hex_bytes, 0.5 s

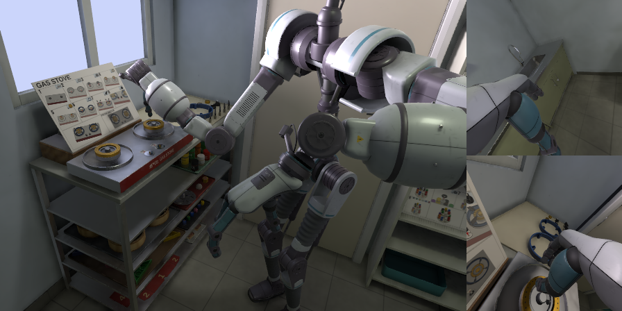R -341 604 1425, -4 100 3, 44 -1 90, 38, tips 22 29 153, 30 86 154, 6 89 154. L 61 462 477, 0 100 0, 91 0 42, 119, tips 22 14 152, 30 -130 154, 6 -130 154. Base. Camera 755, 4 50 86, 100 -7 0

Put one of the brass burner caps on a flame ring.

8BDE108C47A8829BF9AB58017E980E7FF81480C80080680D800800800800800800000800800800800800800800800800800800800
